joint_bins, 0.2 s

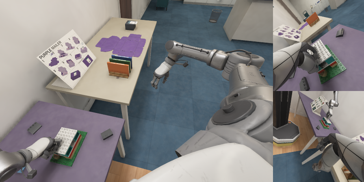R joints 31 70 -39 79 115 -76 -89, 539 -499 163, 0 1 -100, 0 100 1, 57, tips 13 14 134, 25 87 136, 7 88 135, -11 43 71. L joints 51 63 -84 103 -130 23 -154, 505 194 88, 1 -3 -100, -71 70 -3, 0, tips 25 -68 96, 24 -62 110, 6 -43 69, -11 -41 63. Torso joints 824. Base. Camera 117 -44 780, 56 -35 -75, -54 -84 0

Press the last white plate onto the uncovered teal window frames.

128 128 128 128 128 128 128 140 128 128 128 128 128 128 128 128 128 128 128 128 128 128 128 128 128 128 128 0 128 128 126 128 128 128 128 128 128 128 128 128 128 128 128 128
